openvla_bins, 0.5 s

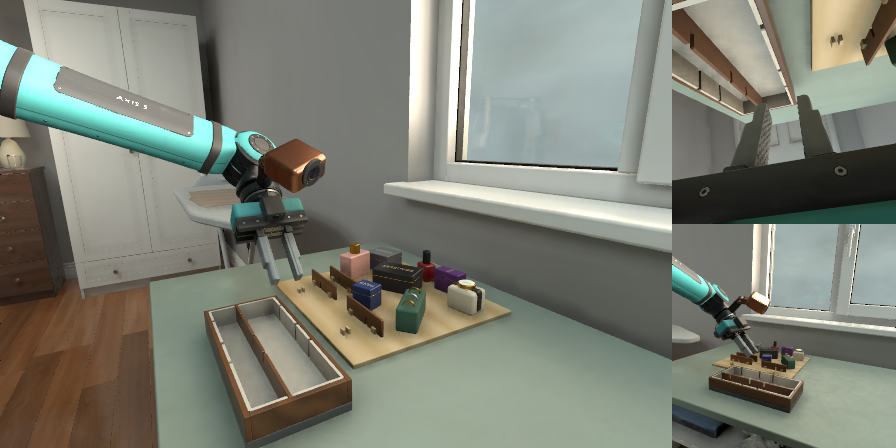R -75 73 546, 34 82 -45, 89 -13 44, 26. Camera 297, -3 -97 -23

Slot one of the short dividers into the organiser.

157 121 212 132 128 130 59
